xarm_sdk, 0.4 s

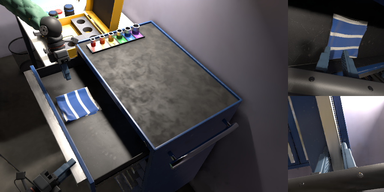R 386 -22 916, 87 50 0, 0 0 100, 24. L 434 376 946, 10 -45 -89, 20 -87 46, 26. Base. Camera 425 -411 1688, 30 59 -75, 93 -35 9
right.set_servo_cartesian([385.6, -22.0, 916.0, 89.9, 0.0, 120.0])
right.set_gripper_position(185)
left.set_servo_cartesian([433.7, 376.3, 946.5, 152.7, -0.1, 13.0])
left.set_gripper_position(202)
base.move(0.0, 0.0, 0.0)

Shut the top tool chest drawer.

right.set_servo_cartesian([385.7, -22.1, 915.9, 90.0, 0.0, 119.9])
right.set_gripper_position(95)
left.set_servo_cartesian([450.3, 383.5, 1031.8, 165.1, 0.0, 13.0])
left.set_gripper_position(498)
base.move(-0.1, 0.0, 0.0)
